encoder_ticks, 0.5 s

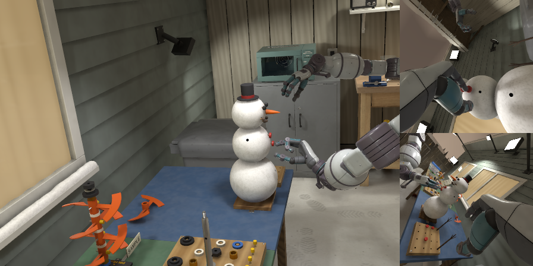R joints 51 67 -30 100 116 -45 -63, 719 -344 356, 46 32 -83, 33 80 49, 78, tips 21 9 153, 30 107 154, 6 107 154. L joints 83 46 -116 104 -79 -79 81, 725 142 243, 98 15 15, -2 76 -65, 17, tips 21 -32 153, 23 -84 155, 8 -54 92. Torso joints 535. Base. Camera 484 1828 914, 31 -90 -32, -95 -30 -10
2623,2807,1707,3186,3373,1537,1331,78,21,9,153,30,107,154,6,107,154,2992,2572,725,3232,1149,1147,2975,17,21,-32,153,23,-84,155,8,-54,92,535,0,0,2048

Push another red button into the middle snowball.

2623,2807,1707,3186,3373,1537,1331,78,21,8,153,30,107,154,6,106,154,2992,2569,730,3222,1152,1152,2980,17,21,-32,153,22,-85,155,8,-54,93,535,0,0,2048
